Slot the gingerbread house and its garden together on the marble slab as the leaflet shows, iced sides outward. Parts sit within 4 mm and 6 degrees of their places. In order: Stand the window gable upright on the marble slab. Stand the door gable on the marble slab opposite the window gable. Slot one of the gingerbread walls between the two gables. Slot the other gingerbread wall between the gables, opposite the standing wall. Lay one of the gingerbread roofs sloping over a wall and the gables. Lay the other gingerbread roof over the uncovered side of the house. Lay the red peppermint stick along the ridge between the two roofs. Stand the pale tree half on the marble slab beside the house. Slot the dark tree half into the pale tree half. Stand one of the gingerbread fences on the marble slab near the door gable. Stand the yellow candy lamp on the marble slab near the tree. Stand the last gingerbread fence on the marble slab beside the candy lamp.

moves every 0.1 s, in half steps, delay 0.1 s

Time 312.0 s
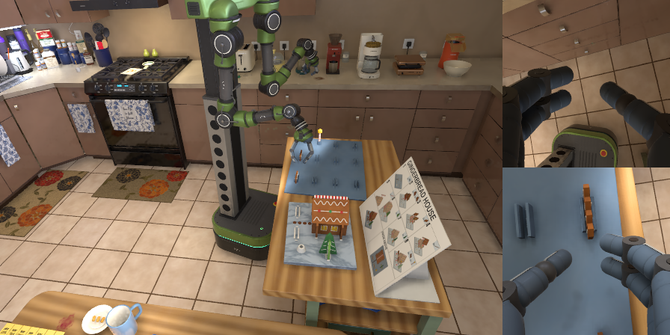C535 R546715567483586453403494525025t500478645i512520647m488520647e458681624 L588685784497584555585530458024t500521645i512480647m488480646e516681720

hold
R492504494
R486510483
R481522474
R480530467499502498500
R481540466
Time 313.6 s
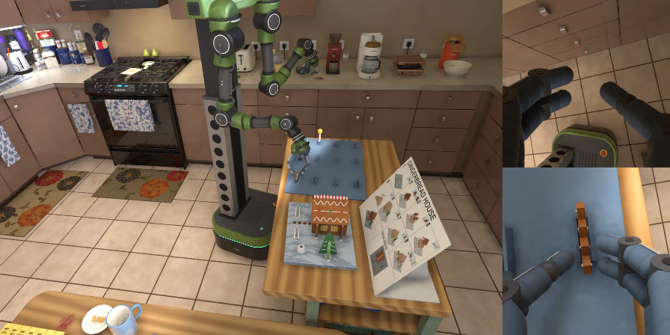C535 R542726558483586452403495526017t500482645i512516647m488516647e456680626 L588685784497584555585530458024t500521645i512480647m488480646e516681720

Rt500505500i500494500m500495500
Rt500505500i500494500m500494500
Rt500505500i500494500m500494500
Rt500505500i500494500m500494500
Rt500501499i500498499m500498499
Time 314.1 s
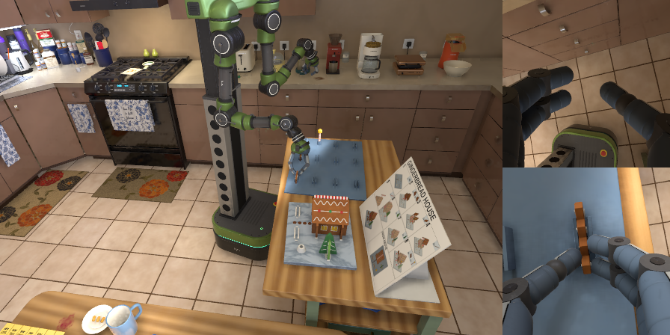C535 R542726558483586452403495526005t500488646i512509648m488510647e456680626 L588685784497584555585530458024t500521645i512480647m488480646e516681720

Rt500504498i500496498m500496498
Rt500508496i500494496m500494497
Rt500509496i500493497m500493497
Ri500493497
hold
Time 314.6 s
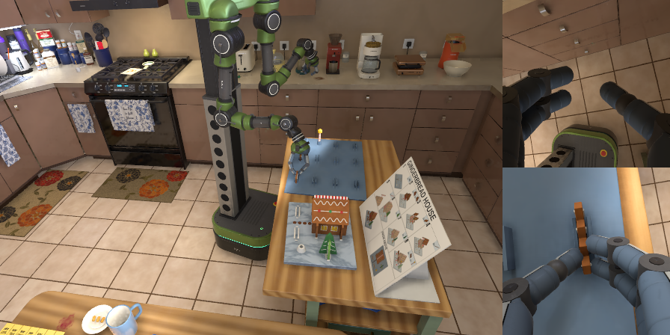C535 R542726558483586452403495526003t500489645i512508647m488509647e456680626 L587684784497584555585530458024t500521645i512480647m488480646e516681720

hold
Rm500493497
hold
R500500500
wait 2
R500486500
R502470499
R499456493
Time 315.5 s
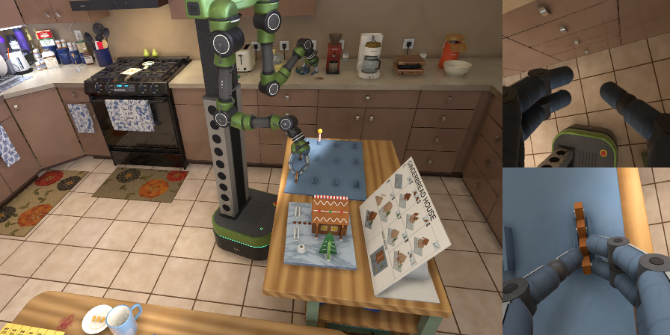C535 R542726558483586452403495526003t500489645i512508647m488510647e457680626 L587684784497584555585530458024t500521645i512480647m488480646e516681720

R497450481
R494454447501498502500
R492460412
R489472377498496501500
R487482359498496501500
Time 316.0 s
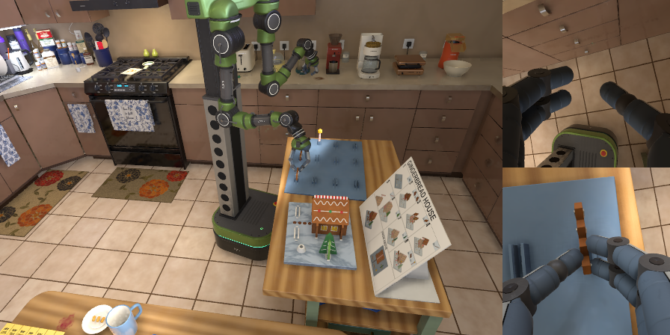C535 R542718552483586453403494525003t500489645i512508647m488509647e460681625 L587685784497584555585530458024t500521645i512480647m488480646e516681720

R483490348498496501500
R482494344498496501500
R479494344499494498500
R479496347499494498500
R480500354499494498500
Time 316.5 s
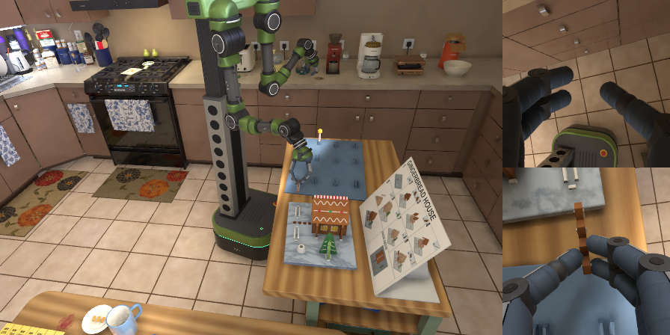C535 R539716524483586452403494522003t500489645i512508647m488509647e473681616 L588685784497584555585530458024t500521645i512480647m488480646e516681720

R480506367499494498500
R485518402
R489528441500496500500
R493524477
R496514493
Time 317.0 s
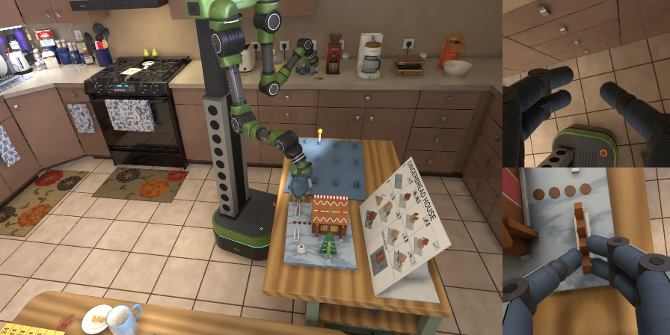C535 R536718501486586452402494519003t500489645i512508647m488509647e480679603 L588684784497584555585530458024t500521645i512480647m488480646e516681720

hold
hold
hold
hold
R498500501499502498500
R497502500
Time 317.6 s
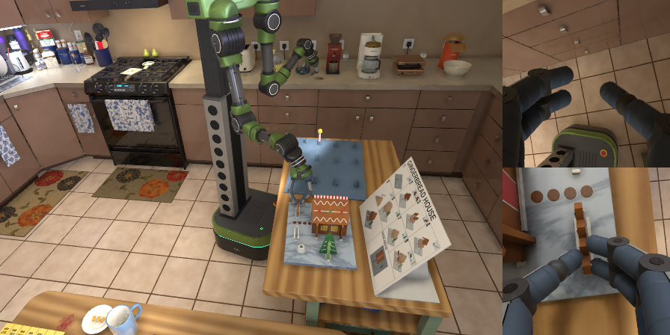C535 R536720500486586452402494518003t500489645i512508647m488509647e480679602 L587684784497584555585530458024t500521645i512480647m488480646e516681720

R497504500497504497500
R497506500
R497508500
R497510500499502498500
R497512500
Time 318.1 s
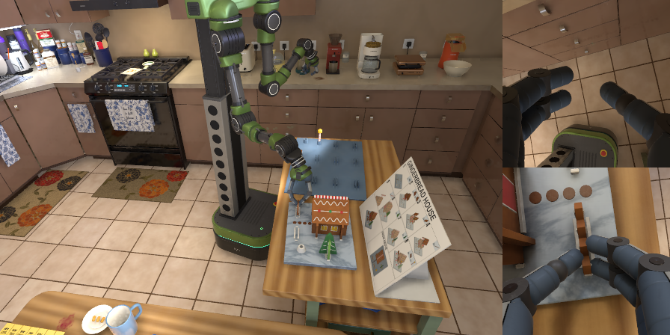C535 R536721500486586451402496520003t500489645i512508647m488509647e480679603 L587684784497584555585530458024t500521645i512480647m488480646e516681720

R498514501
R498514501
R498514501
hold
hold
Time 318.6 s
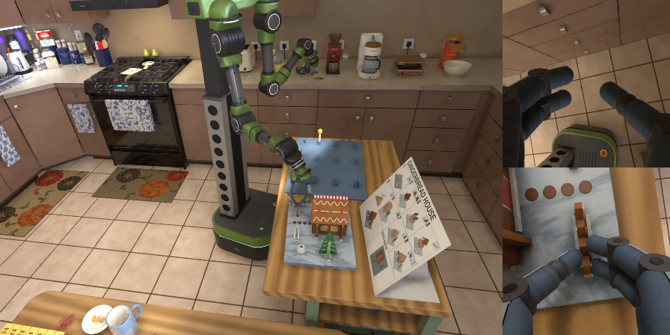C535 R536724499486586451402496521003t500489645i512508647m488509647e480679603 L587684784497584555585530458024t500521645i512480647m488480646e516681720

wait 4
R498500501
hold
hold
Rt500503499i500496499m500496499
Rt500499500i500499500m500499500
Rt500499500i500502500m500502500
Rt500498500i500503500m500503500
Rt500497500i500504500m500504500
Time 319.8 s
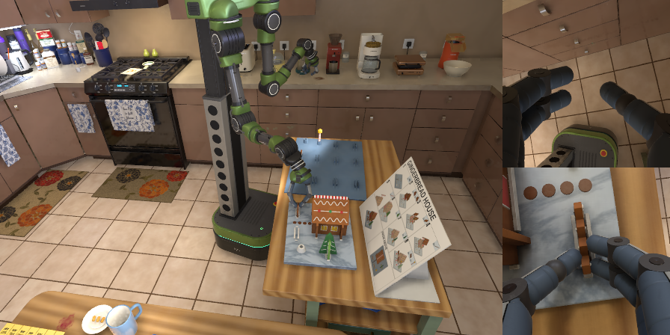C535 R536724500486586451402496521005t500488645i512509647m488510647e480679603 L587684784497584555585530458024t500521645i512480647m488480646e516681720

R497500500t500493500i500508500m500507500
Rt500495500
hold
hold
R498498501
